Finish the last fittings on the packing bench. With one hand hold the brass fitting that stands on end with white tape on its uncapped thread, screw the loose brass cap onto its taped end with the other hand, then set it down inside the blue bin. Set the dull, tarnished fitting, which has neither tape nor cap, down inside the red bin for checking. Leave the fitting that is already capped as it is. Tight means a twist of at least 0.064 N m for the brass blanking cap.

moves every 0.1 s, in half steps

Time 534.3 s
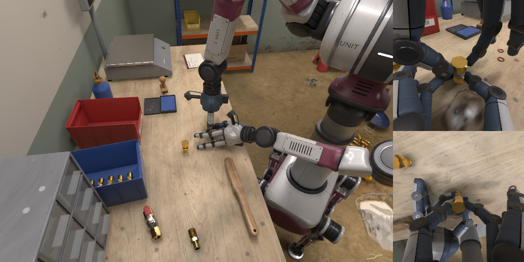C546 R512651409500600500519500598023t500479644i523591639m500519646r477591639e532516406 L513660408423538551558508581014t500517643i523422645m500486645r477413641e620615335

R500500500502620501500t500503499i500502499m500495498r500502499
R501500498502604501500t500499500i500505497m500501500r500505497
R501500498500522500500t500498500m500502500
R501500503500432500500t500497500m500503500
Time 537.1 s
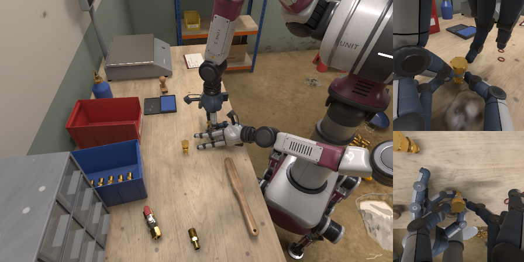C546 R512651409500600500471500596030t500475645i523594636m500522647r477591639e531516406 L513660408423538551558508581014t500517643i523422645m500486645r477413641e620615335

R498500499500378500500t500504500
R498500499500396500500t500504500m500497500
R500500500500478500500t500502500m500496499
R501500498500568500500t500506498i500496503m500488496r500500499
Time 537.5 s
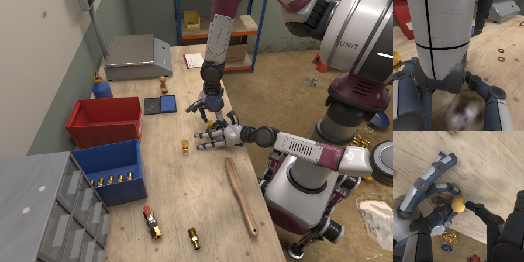C546 R512651409500600500435500576025t500478645i523602630m500520647r477600631e529515410 L513660408423538551558508581014t500517643i523422645m500486645r477413641e620615335

R500500500500614500500t500510496i500494505m500481492r500496503
R500500500500622500500t500511496i500494505m500481492r500493505
R500500500500622500500t500512496i500494505m500481493r500494504
R501500498500622500500t500509497i500496503m500486495r500499501e520508463
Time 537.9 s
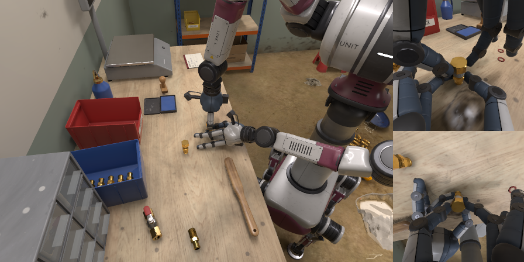C546 R512652409500600500519500598022t500478644i523595635m500518646r477589640e533517403 L513660408423538551558508581014t500517643i523422645m500486645r477413641e620615335

R501500498500622500500t500503499i500500499m500495499r500504497
R500500500500614500500t500499500i500503497m500501500r500507495
R500500500502572501500t500498500i500504497m500502500r500505496
Rt500497500m500503499
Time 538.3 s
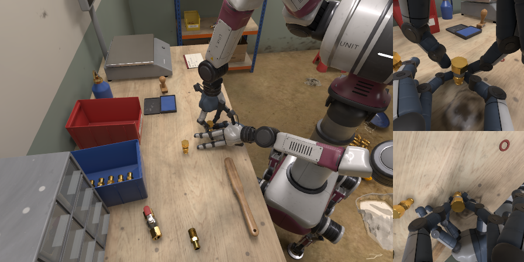C546 R512652409500600500575500566027t500477644i523597633m500520646r477593637e538519395 L513660408423538551558508581014t500517643i523422645m500486645r477413641e620615335

R501500503500502500500t500497500
Rm500502500
hold
R501500498500474500500
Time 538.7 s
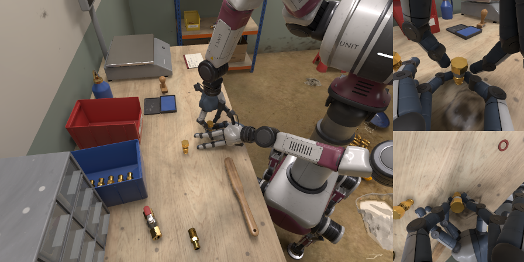C546 R513652409500600500573500568031t500474644i523598633m500523646r477591639e538519395 L513660408423538551558508581014t500517643i523422645m500486645r477413641e620615335

R500500500500426500500i500502498m500502500r500506495
R497500501500390500500i500503497r500505496
R497500501500380500500i500504497r500510492
R500500500500378500500r500510492
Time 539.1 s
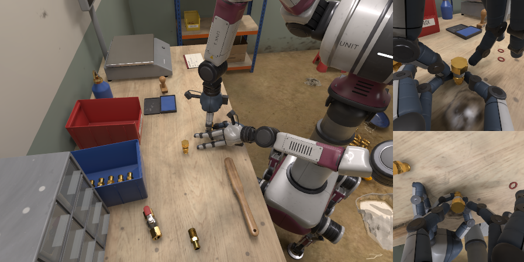C546 R512652409500600500505500600033t500474644i523601630m500524646r477595636e533517403 L513660408423538551558508581014t500517643i523422645m500486645r477413641e620615335

R500500500500378500500i500502499
R499500502500378500500t500501500m500498500r500506495
R498498499500380500500t500505499i500498502m500492498r500501499
R499500497500380500500t500504501i500500499m500496501r500502498
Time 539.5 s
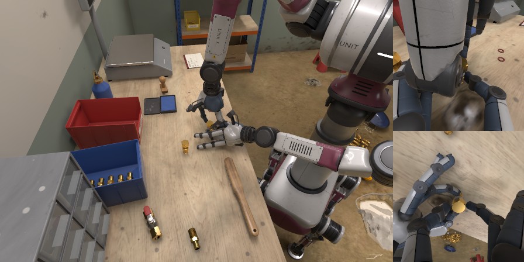C546 R512652409500600500432500574030t500475644i523602630m500522646r477601630e530516410 L513660408423538551558508581014t500517643i523422645m500486645r477413641e620615335

R500500500500380500500m500497501
R500500500t500499501m500501501
R500500500500528500500t500503499i500501499m500494498r500499501
R500500500500598500500t500508497i500499501m500486495r500494505
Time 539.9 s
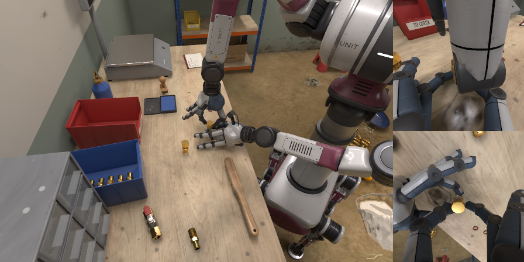C546 R512652409500600500409500541026t500477645i523599633m500521647r477602629e528515412 L513660408423538551558508581014t500517643i523422645m500486645r477413641e620615335

R502500501500620500500t500512496i500496503m500482493
R502500501500622500500t500511496i500494504r500494505
R502500501500622500500t500513496i500494505m500482493r500494505
R500500500500622500500t500512496i500493504r500494505e514504471
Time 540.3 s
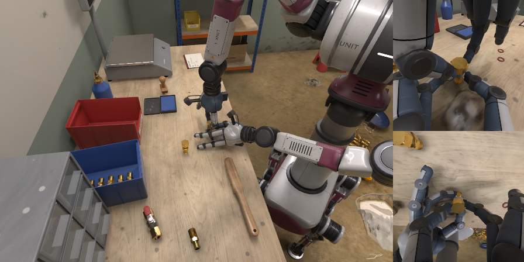C546 R512652409500600500485500599022t500479644i523592637m500518646r477595636e531516406 L513660408423538551558508581014t500517643i523422645m500486645r477413641e620615335

R500500500500622500500i500493504r500493505
R502500501500620500500t500506498i500498501m500491497r500499501
R503500499500620500500t500499500i500505497m500500501r500504497
R501500498500568500500t500498500m500501500
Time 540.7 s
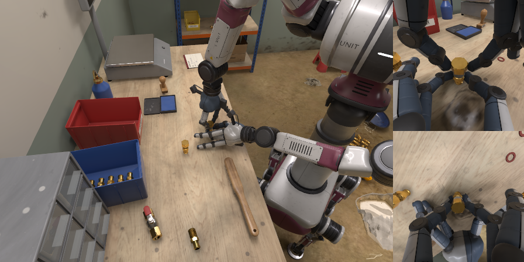C546 R512652409500600500565500576025t500477644i523591639m500519647r477593637e536518397 L513660408423538551558508581014t500517643i523422645m500486645r477413641e620615335

R500500500500472500500t500497500m500503500
R498500503500404500500t500497500i500501499m500503499
R499500502500380500500
R500500500500376500500
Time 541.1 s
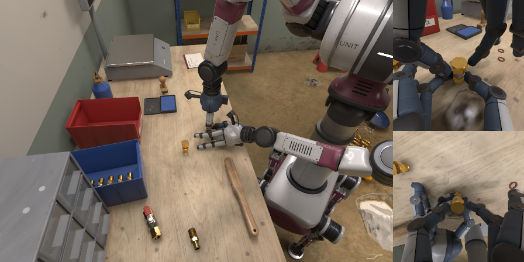C546 R512652409500600500505500600030t500474645i523592637m500522646r477596635e533517403 L513660408423538551558508581014t500517643i523422645m500486645r477413641e620615335

R499498497500378500500i500504497m500502500r500503497
R498500499500380500500t500501500i500510492m500501501r500507494
R498500499500378500500r500506495
R500500500500378500500t500504500m500496500r500505496
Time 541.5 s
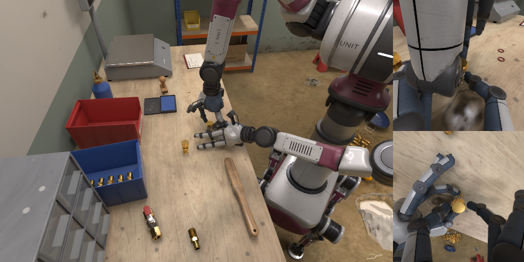C546 R512652409500600500432500574032t500475645i523600631m500524646r477601631e529516409 L513660408423538551558508581014t500517643i523422645m500486645r477413641e620615335

R500500500500380500500t500504500m500495500
R500500500500434500500t500504500
R500500500500528500500m500496499
R500500500500596500500t500506498i500496503m500489496r500497502
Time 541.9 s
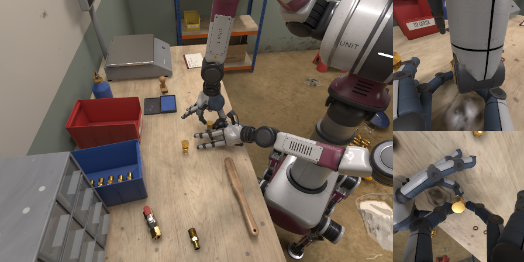C546 R512652409500600500413500550026t500478645i523602629m500521647r477602630e528516411 L513660408423538551558508581014t500517643i523422645m500486645r477413641e620615335

R502500501500620500500t500511496i500494505m500482493r500494505
R502500501500624500500i500494505m500482493r500492507
R502500501500622500500t500512496i500494505m500481493r500494505
R500500500500620500500t500512496i500494505m500482493r500495503
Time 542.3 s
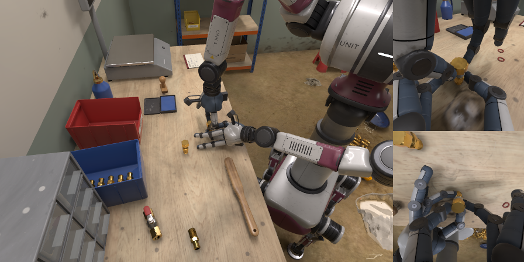C546 R512652409500600500485500599023t500478644i523595635m500519646r477593637e531516406 L513660408423538551558508581014t500517643i523422645m500486645r477413641e620615335

R500500500500620500500i500493505r500496503e520508463
R500500500500622500500t500506498i500498501m500491497r500499500
R502500501500622500500t500500499i500503497m500500501r500505497
R500500500502568501500t500498500i500505496m500502500
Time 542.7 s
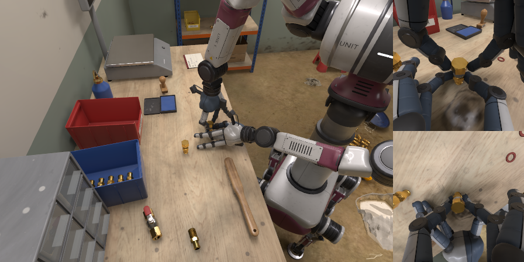C546 R512652409500600500565500576025t500477644i523593637m500520647r477589640e536519397 L513660408423538551558508581014t500517643i523422645m500486645r477413641e620615335

R500500500502472501500t500497500m500503500
R499500502500404500500t500497500m500503499
R499500502498380499500t500498500
R500500500500376500500
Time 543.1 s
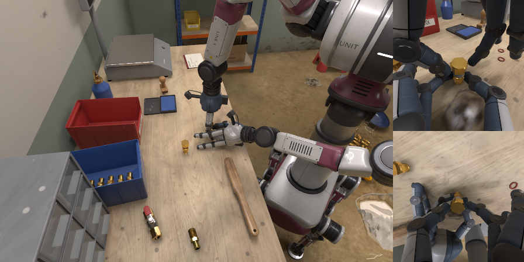C546 R512652409500600500516500599030t500475644i523595635m500522646r477591638e533517402 L513660408423538551558508581014t500517643i523422645m500486645r477413641e620615335

R501500498500378500500i500502498m500502500r500505496
R501500498500378500500t500501500i500507495m500498500r500511491
R498500499500378500500t500505499i500504498m500492498r500509493
R498498499500380500500t500504501i500505496m500497501r500509492
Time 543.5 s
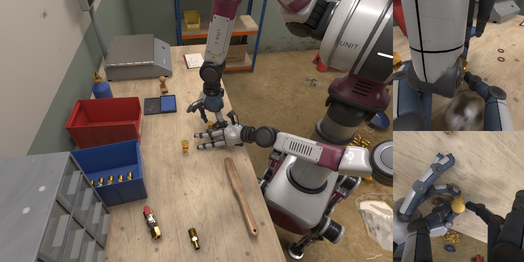C546 R512652409500600500424500566027t500476644i523601631m500520645r477599633e529516409 L513660408423538551558508581014t500517643i523422645m500486645r477413641e620615335

R500500500500380500500m500501501
R500500500500432500500t500500501m500499500r500503497
R500500500500528500500t500504498i500497502m500490496r500501499
R500500500500596500500t500509496i500494505m500482493r500498502
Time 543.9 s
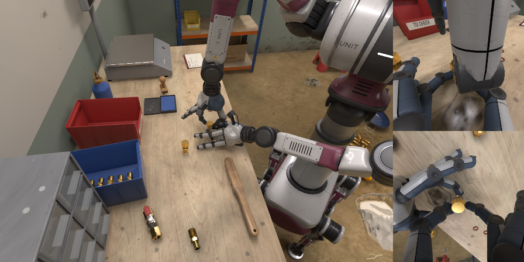C546 R512652409500600500413500550024t500477645i523600631m500519645r477599633e528516411 L513660408423538551558508581014t500517643i523422645m500486645r477413641e620615335

R502500501500620500500t500511495i500494505m500482493r500495504
R502500501500624500500t500512496i500494505m500483494r500494505
R502500501500622500500i500494505m500483494r500494505e512502475
R500500500500620500500i500493505r500495504
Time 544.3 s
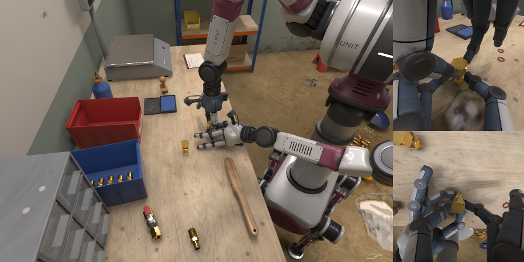C546 R512652409500600500485500599022t500478644i523594637m500518645r477592638e531516406 L513660408423538551558508581014t500517643i523422645m500486645r477413641e620615335

R500500500500622500500i500493504
R500500500500622500500t500506498i500499501m500491497r500499500
R501500498500620500500t500501500i500505497m500500499r500503498
R500500500500594500500t500498500m500501500
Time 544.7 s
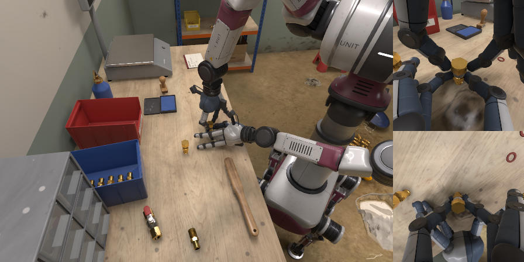C546 R512652409500600500567500575025t500478644i523593637m500520646r477589640e536519396 L513660408423538551558508581014t500517643i523422645m500486645r477413641e620615335

R500500500500546500500t500497500i500502498m500502500
R502500501500512500500i500501499m500502500
hold
Ri500501499
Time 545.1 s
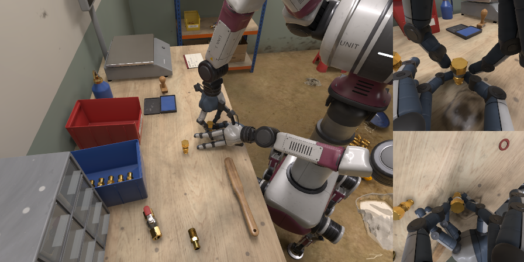C546 R512652409500600500575500566029t500475644i523594636m500522646r477593637e538520394 L513660408423538551558508581014t500517643i523422645m500486645r477413641e620615335

R500500500500490500500
R498500499500450500500e488492521
R498500499500406500500
R500500500500382500500i500502499m500501500r500502498
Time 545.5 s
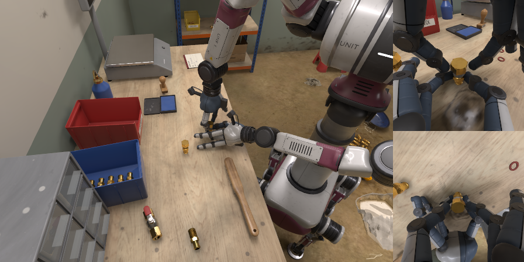C546 R512652409500600500537500593030t500475644i523595636m500522646r477593637e536519398 L513660408423538551558508581014t500517643i523422645m500486645r477413641e620615335

R500498500500378500500t500499500i500505496m500502500r500506496
R500498500500378500500i500506495m500502501r500507494
R498500499500378500500i500505495m500501501r500510492
R497500501500380500500t500503500i500504496m500495499r500507494
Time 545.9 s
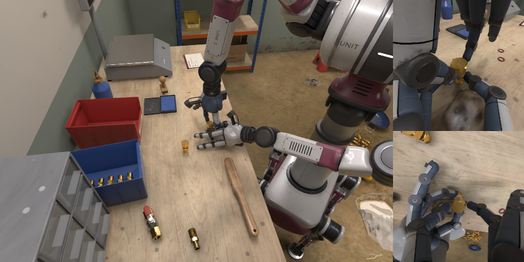C546 R512652409500600500460500592032t500474644i523598634m500524646r477597634e531516406 L513660408423538551558508581014t500517643i523422645m500486645r477413641e620615335

R498500499500380500500t500502500i500505495m500497500r500506495
R500500500500380500500t500504500m500496500
R500500500500396500500t500504501m500501501
R500500500500478500500
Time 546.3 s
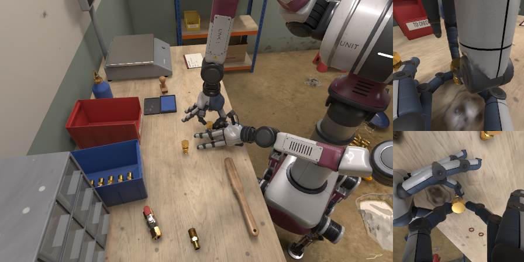C546 R512652409500600500404500528026t500478645i523598633m500521647r477602629e528516411 L513660408423538551558508581014t500517643i523422645m500486645r477413641e620615335

R500500500500568500500t500501500i500504496m500496499
R502500501500614500500t500505498i500502498m500488496r500497502
R502500501500622500500t500510496i500499501m500481493r500494505
R502500501500622500500t500511495i500496503r500494505
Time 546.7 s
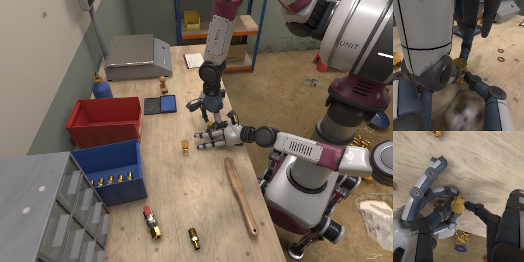C546 R512652409500600500453500588023t500478645i523596635m500519646r477599632e530516408 L513660408423538551558508581014t500517643i523422645m500486645r477413641e620615335

R500500500500622500500t500513495i500495504m500482493r500494505e514504471
R501500498500622500500t500512496i500495504r500494505
R500500500500622500500t500509497i500497502m500486495r500496503
R502500501500620500500t500503499i500501499m500495499r500501499
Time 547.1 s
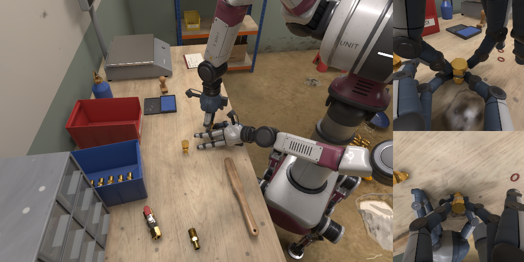C546 R512652409500600500541500591023t500479644i523591639m500519646r477593637e534518400 L513660408423538551558508581014t500517643i523422645m500486645r477413641e620615335

R500500500500604500500t500499500i500503498m500501500r500503497
R500500500500522500500t500498500m500502500r500507495
R500500500500432500500t500497500m500503500
R500500500500386500500r500504497e472482551
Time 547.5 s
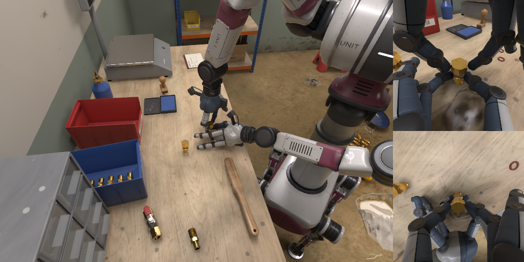C546 R512652409500600500538500593028t500476644i523594636m500522646r477596635e536519397 L513660408423538551558508581014t500517643i523422645m500486645r477413641e620615335

R499500502500378500500t500498500r500504497
R500500500500378500500i500501499m500501500
R498500499500378500500t500501500i500504496r500504497
R498500499500378500500t500501500r500504497
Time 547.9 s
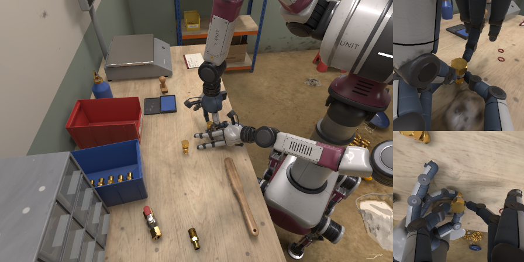C546 R512652409500600500451500587030t500475644i523594636m500523646r477598633e530517406 L513660408423538551558508581014t500517643i523422645m500486645r477413641e620615335

R500500500500378500500t500503500i500509492m500496500r500504496
R500500500500380500500t500504500
R500500500500396500500i500508493
R501500498500478500500t500502500m500496499r500501499
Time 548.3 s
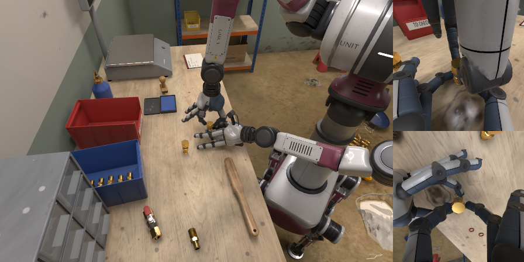C546 R512652409500600500404500528026t500478645i523598633m500521647r477602630e528516411 L513660408423538551558508581014t500517643i523422645m500486645r477413641e620615335

R500500500500568500500t500506498i500502498m500489496r500496503
R502500501500614500500t500511496i500498502m500482493r500494505
R502500501500624500500i500495504m500482493r500494505
R500500500500622500500t500512496i500494504m500482493r500494505
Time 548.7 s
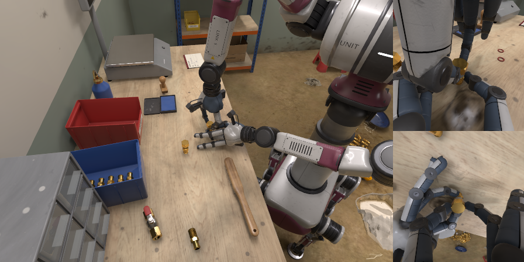C546 R512652409500600500454500589023t500479644i523595636m500519646r477596634e530516408 L513660408423538551558508581014t500517643i523422645m500486645r477413641e620615335

R500500500500622500500i500495504r500493505
R500500500500622500500i500495504r500493504
R502498501500620500500t500509497i500496503m500487495r500496503
R503500499500620500500t500503499i500499500m500495499r500502499e528514454
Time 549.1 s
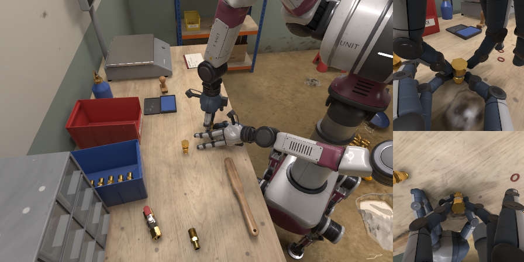C546 R512652409500600500540500592023t500479644i523589640m500519646r477590638e535518399 L513660408423538551558508581014t500517643i523422645m500486645r477413641e620615335

R501500498500604500500t500499500i500504497m500501500r500505497
R500500500502522501500t500498500i500503498m500502500
R499500502502432501500t500497500i500502499m500503500
R499500502500386500500i500502498
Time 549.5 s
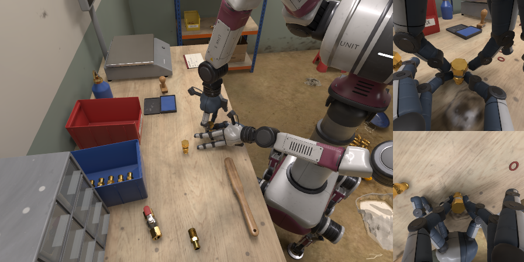C546 R512652409500600500538500593028t500476644i523590639m500522646r477594636e536519396 L513660408423538551558508581014t500517643i523422645m500486645r477413641e620615335

R499500502498378499500t500498500i500503498
R500500500500378500500i500502498
R501500498500378500500t500501500i500507495r500504497
R499498497500378500500t500501500i500507494r500506495
